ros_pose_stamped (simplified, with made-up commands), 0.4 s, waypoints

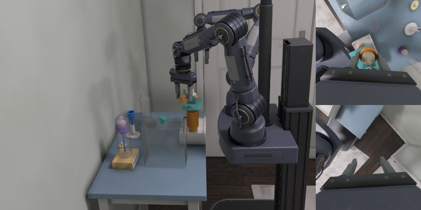R 278 -380 1080, 0 0 -100, 71 -71 0, 70. L 352 42 1025, 1 0 -100, 86 -51 1, 52. Base. Camera 249 1444 1571, 15 -91 -38, -99 -13 -7
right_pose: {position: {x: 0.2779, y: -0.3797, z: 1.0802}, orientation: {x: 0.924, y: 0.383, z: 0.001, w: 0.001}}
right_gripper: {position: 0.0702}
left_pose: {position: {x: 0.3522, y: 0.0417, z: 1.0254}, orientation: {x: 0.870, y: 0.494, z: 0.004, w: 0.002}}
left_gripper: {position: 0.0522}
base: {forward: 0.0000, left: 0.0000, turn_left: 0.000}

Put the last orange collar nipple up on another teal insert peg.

left_pose: {position: {x: 0.3213, y: 0.0332, z: 1.0133}, orientation: {x: 0.862, y: 0.508, z: 0.003, w: 0.001}}
left_gripper: {position: 0.0425}
base: {forward: -0.0002, left: 0.0001, turn_left: 0.000}
